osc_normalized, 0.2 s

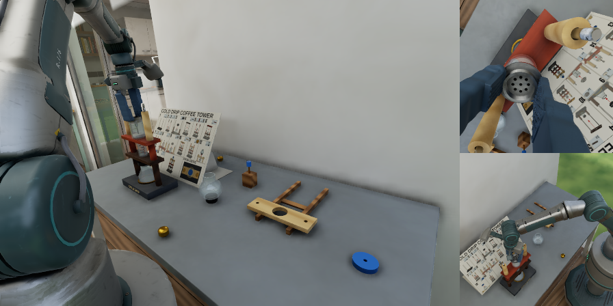R 529 426 285, 9 1 -100, 98 18 9, 38. Base. Camera -23 -320 423, 79 51 -34, 52 -85 -7

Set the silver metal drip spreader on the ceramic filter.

[0.003, -0.001, 0.001, 0.000, 0.000, 0.000, -0.07, 0.000, 0.000, 0.000]
